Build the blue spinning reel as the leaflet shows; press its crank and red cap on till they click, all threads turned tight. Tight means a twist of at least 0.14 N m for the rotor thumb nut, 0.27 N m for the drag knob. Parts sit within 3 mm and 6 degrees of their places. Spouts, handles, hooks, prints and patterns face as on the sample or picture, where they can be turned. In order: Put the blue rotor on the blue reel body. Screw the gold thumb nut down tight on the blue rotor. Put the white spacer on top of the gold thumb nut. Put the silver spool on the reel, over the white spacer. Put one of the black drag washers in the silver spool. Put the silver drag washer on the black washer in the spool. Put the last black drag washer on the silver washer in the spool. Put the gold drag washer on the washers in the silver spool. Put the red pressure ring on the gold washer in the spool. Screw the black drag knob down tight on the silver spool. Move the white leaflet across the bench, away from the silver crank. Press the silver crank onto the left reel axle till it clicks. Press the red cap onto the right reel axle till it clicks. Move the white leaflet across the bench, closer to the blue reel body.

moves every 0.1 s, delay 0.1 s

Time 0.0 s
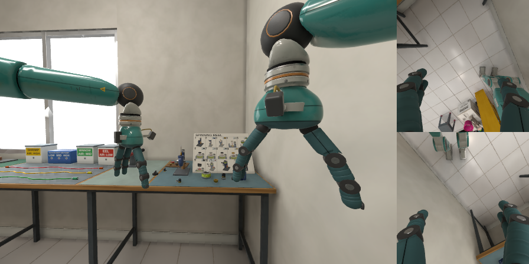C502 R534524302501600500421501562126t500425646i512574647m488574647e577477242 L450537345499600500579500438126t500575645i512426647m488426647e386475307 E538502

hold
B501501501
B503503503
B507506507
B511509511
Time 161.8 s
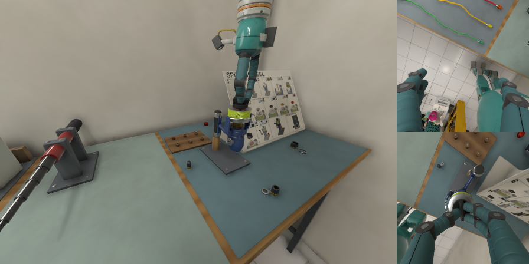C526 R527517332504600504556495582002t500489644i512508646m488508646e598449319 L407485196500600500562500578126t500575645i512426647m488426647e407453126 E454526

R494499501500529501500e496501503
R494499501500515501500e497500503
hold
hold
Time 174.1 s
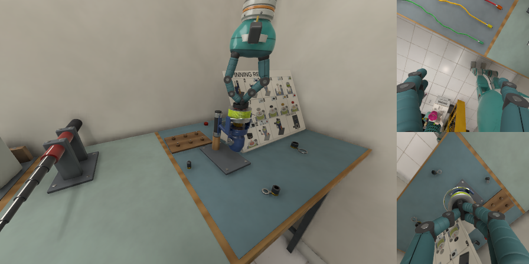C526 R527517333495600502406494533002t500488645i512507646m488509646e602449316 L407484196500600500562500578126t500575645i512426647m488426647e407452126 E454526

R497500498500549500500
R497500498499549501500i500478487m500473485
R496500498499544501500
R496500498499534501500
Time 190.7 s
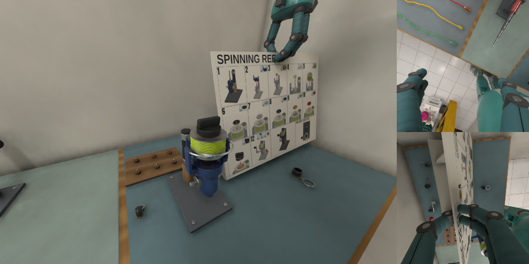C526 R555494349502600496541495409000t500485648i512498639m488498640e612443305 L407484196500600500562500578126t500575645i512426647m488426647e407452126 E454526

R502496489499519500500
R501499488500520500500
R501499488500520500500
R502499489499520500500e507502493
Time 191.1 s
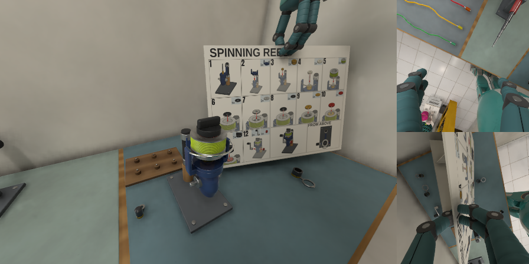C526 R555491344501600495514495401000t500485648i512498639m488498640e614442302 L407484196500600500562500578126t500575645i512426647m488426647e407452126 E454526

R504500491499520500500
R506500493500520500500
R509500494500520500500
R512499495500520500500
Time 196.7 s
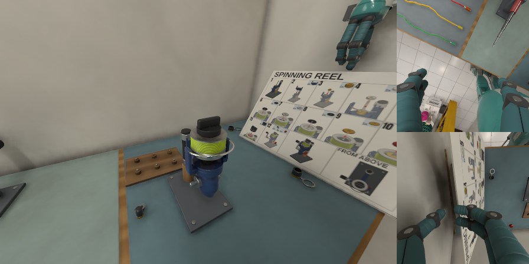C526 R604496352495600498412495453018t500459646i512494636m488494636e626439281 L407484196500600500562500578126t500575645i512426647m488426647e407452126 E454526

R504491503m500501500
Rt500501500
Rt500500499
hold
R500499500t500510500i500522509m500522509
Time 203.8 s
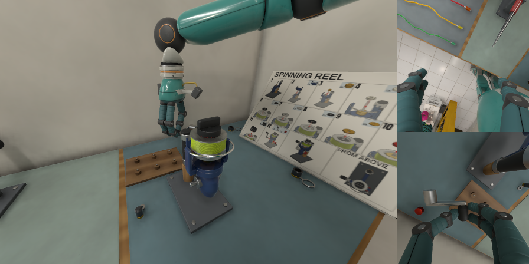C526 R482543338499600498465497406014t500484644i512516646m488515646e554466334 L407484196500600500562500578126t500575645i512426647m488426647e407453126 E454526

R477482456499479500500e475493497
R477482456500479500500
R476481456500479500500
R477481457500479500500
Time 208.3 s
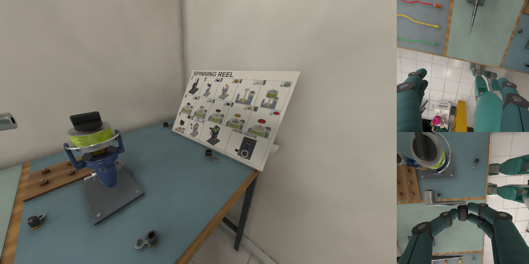C526 R445513270503600498572497430014t500484645i512516646m488515646e504454314 L407484196499600499556501583126t500575645i512426647m488426647e407451126 E454526

L500500502500487500500e503492500
L500500502500486500500e504490500
L500500501500484501500e504491499
L500500500500483501500e505490499
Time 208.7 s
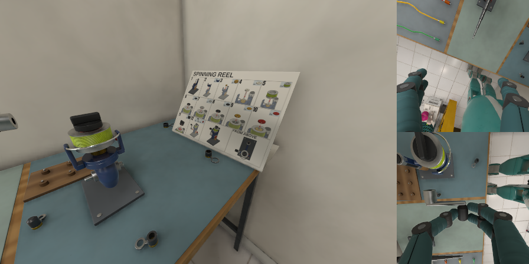C526 R445514270503600498572497430014t500484645i512516646m488515646e504454314 L407484197499600498540502592126t500575645i512426647m488426647e408447126 E454526

L500500499500483500500e506490497
L500501499501484500500
L500502499501485500500e505495496
L500501499501485499500
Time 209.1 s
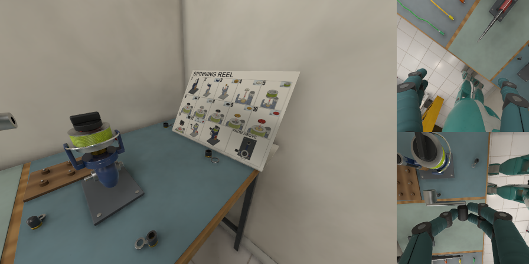C526 R445513270503600498572497430014t500484645i512516646m488515646e504454314 L407484197498600498515502599126t500575645i512426647m488426647e410443125 E454526

L501500498501487499500e505496496
L501502498501489499500
L500501499501491500500
L500501499500494500500
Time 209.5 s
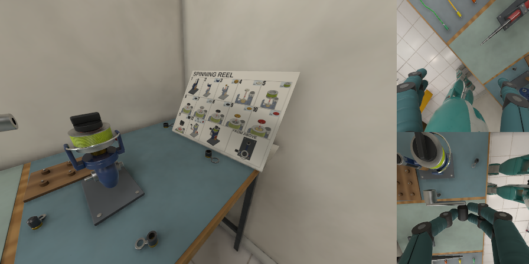C526 R445514270503600498572497430014t500484645i512516646m488515646e504454314 L407485196499600500494500600126t500575645i512426647m488426647e412442123 E454526

L500500500500497499500
hold
hold
R503508500 L500499499500500501500t500497500i500504500m500504500
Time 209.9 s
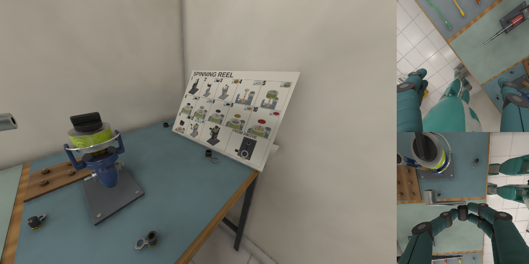C526 R445513270503600498572497430014t500484645i512516646m488515646e504454314 L408485196500600500488500599126t500575645i512426647m488426647e412442123 E454526

R505517499i500489495m500490497 Lt500488500i500512500m500512500
R504521500 Lt500488500i500512500m500512500
R502518500 L501500501501499499500t500490500i500511500m500511500
R501511500 L502503506502494497500t500493500i500511500m500511500
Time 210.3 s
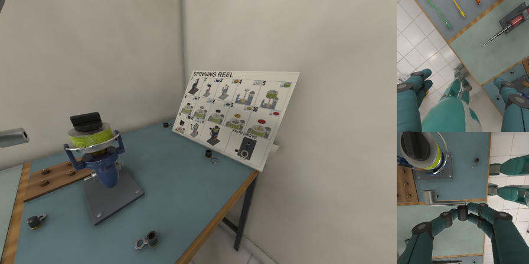C526 R446519270503600498572497431014t500484645i512516646m488515646e505457315 L407485196500600500488500599112t500565646i512436647m488436647e412442123 E454526

L502506511504489495500t500494500i500511500m500511500
L504508516506483493500t500494500i500511500m500511500
L506510519507479490500t500494500i500511500m500511500
L506512522507477488500t500493500i500511500m500511500
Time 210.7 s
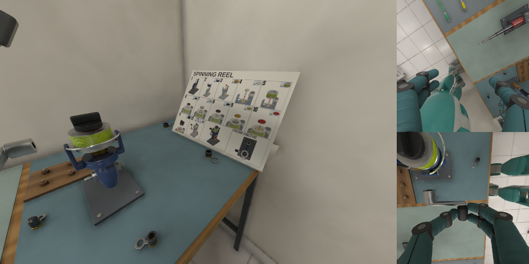C526 R447522270503600498572497430014t500484645i512516645m488515646e505459315 L409487200506600506472496596091t500557646i512449647m488449647e412442123 E454526

L506512523507476487500t500492500i500511500m500511500
L507512524506475485500t500491500i500512500m500512500
L507512523505476484500t500491500i500512500m500512500
L506513523504476484500t500491500i500511500m500511500
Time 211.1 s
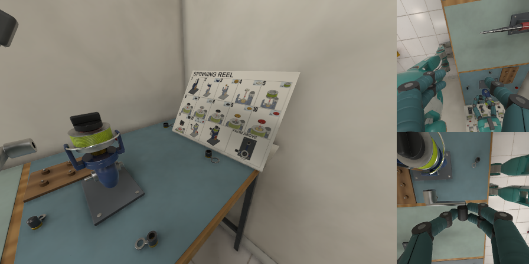C526 R447522270503600498572497431014t500484645i512516645m488515646e505459315 L412493211521596521438497579069t500548646i512462647m488462647e410444125 E454526

L506513523503477483500t500491500i500506500m500506500
L507513524503478482500t500489500i500504500m500504500
L506513524502478481500t500488500
L506513523501478480500t500496499i500505499m500505499
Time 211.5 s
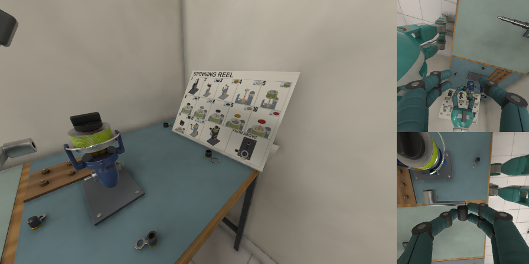C526 R447522270503600498572497430014t500484645i512516645m488515646e505459315 L415498222535587535416513552048t500537646i512472647m488472647e408446127 E454526

L506512523500479480500t500487496i500512497m500512497
L507512523499481479500t500497500i500500499m500500499
L507513524498482478500i500497501m500497501e491507513
L507513524498483477500
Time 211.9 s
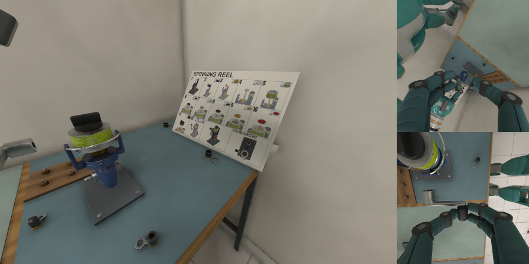C526 R447522270503600498572497430014t500484645i512516645m488515646e505459315 L419504233547574548412541524029t500525644i512479645m488479645e404450132 E454526

L507513524497483477500t500501500i500497501m500497501
L506514523496484476500
L506513523496486475500
L507513523496487475500
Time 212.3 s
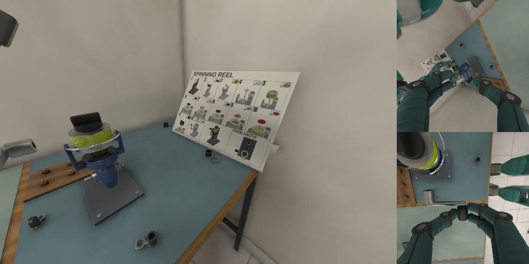C526 R447522270503600498572497430014t500484645i512516645m488515646e505459315 L422509244557558558429571499037t500528645i512474647m488474647e400456138 E454526

L507514523495488475500
L507513524494489474500
L507513524494490473500
L507514524494491474500
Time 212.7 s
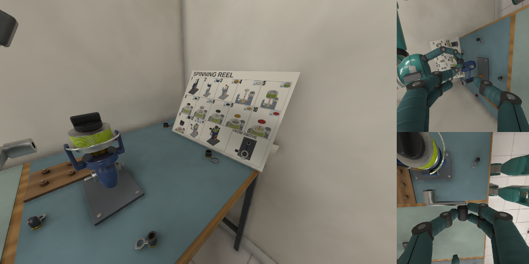C526 R447522270503600498572497431014t500484645i512516645m488515646e505459315 L425515254565539566463591482037t500528645i512474647m488474647e395466146 E454526

L507514524493493473500
L507513524493494473500
L507513524493495473500
L509513525493497474500
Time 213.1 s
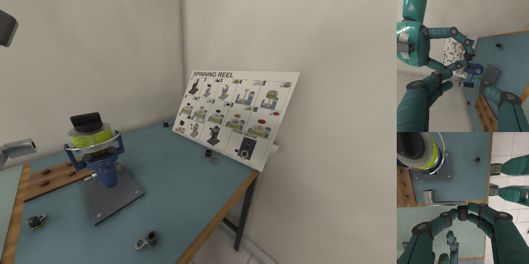C526 R447522270503600498572497431014t500484645i512516645m488515646e505459315 L429520265569518570506595470037t500528645i512474647m488474647e394479156 E454526

L512512526494498476500
R500500500 L514507522496499485500
L513503517499500494500
L508500509500500498500
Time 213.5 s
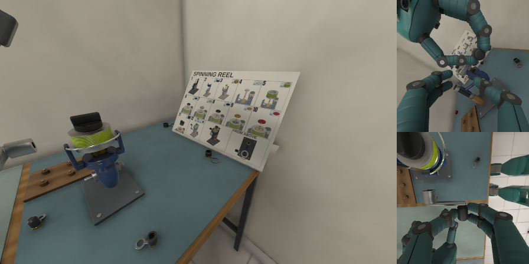C526 R447522270503600498572497430014t500484645i512516645m488515646e505459315 L434525276570501571537585462037t500528645i512474647m488474647e395492167 E454526

hold
L500500500
hold
hold
hold
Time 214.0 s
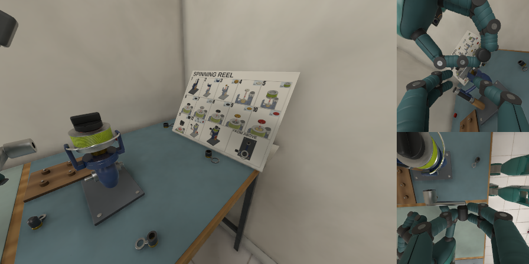C526 R446522270503600498572497431014t500484645i512516645m488515646e505459315 L436525278570500571539584462037t500528645i512474647m488474647e395493169 E454526

R500501500
L499501500
hold
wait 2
L506500503499500499500
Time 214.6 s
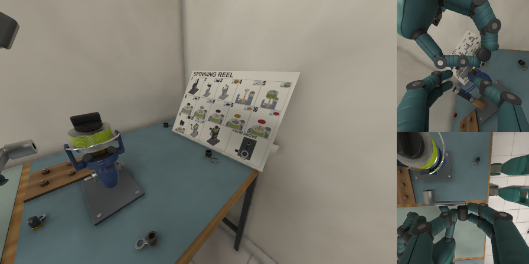C526 R446523270503600498572497430014t500484645i512516645m488515646e505459315 L435525278570500571539584462037t500528645i512474647m488474647e395493169 E454526

L510499505499501498500
L510499507499501499500
L509500508
L508500507
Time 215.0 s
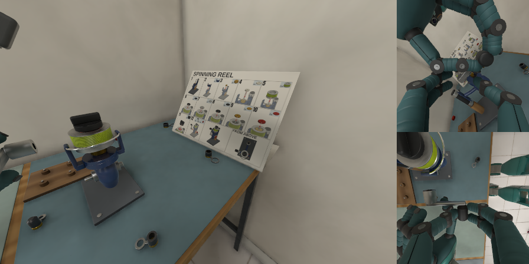C526 R446523270503600498572497431014t500484645i512516645m488515646e505459315 L439525280571500571540583461037t500528645i512474647m488474647e396494171 E454526

L507500506
L504499504
hold
hold
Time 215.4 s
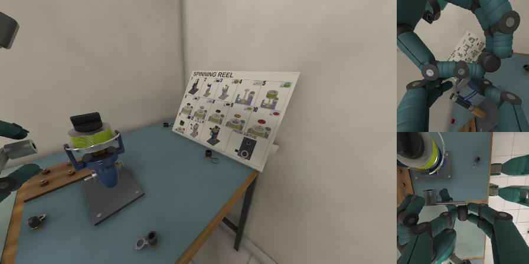C526 R446523270503600498572497431014t500484645i512516645m488515646e505459315 L442525283571500571539583460037t500528645i512474647m488474647e396495173 E454526

hold
Lt500492500i500509500m500509500
Lt500488500i500513500m500513500
Lt500488500i500513500m500513500
Lt500497500i500502499m500502499
